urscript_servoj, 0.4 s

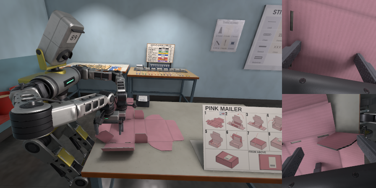R joints 100 50 -105 120 -87 79 -25, 369 -170 84, -1 3 -100, -100 -7 1, 110. L joints 84 13 -99 91 -96 80 -97, 417 -1 15, 1 0 -100, 8 -100 0, 110. Torso joints 353. Base. Camera 533 -716 541, 0 92 -39, 100 1 4
servoj([1.7432, 0.8653, -1.8271, 2.0938, -1.5115, 1.3816, -0.4357]) # right
rq_move(0) # right
servoj([1.4686, 0.2333, -1.7222, 1.5876, -1.6789, 1.3987, -1.6945]) # left
rq_move(1) # left
set_torso([0.353])
set_base([0.000, 0.000, 0.0000])

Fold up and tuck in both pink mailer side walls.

servoj([1.7366, 0.8021, -1.7979, 1.9252, -1.4780, 1.3978, -0.5413]) # right
servoj([1.4384, 0.2252, -1.7447, 1.5638, -1.6991, 1.3702, -1.7075]) # left
rq_move(0) # left
set_torso([0.351])
set_base([0.000, 0.000, 0.0001])
